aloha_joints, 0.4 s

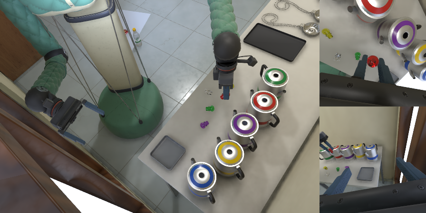R joints 3 -5 -18 117 42 -64 137, 668 117 281, 49 82 -30, 86 -51 5, 110. L joints -14 47 15 115 47 -90 83, 562 602 181, 24 1 -97, 93 -28 23, 26. Torso joints 901. Camera 1045 438 981, -51 -10 -86, 9 98 -16
[-0.240, 0.818, 0.263, 2.015, 0.822, -1.576, 1.444, 0.24, 0.052, -0.089, -0.316, 2.048, 0.727, -1.115, 2.393, 1.00, 0.901]

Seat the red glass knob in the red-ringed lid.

[-0.298, 0.954, 0.202, 1.987, 0.481, -1.438, 1.351, 0.15, 0.052, -0.089, -0.316, 2.048, 0.728, -1.114, 2.392, 1.00, 0.902]
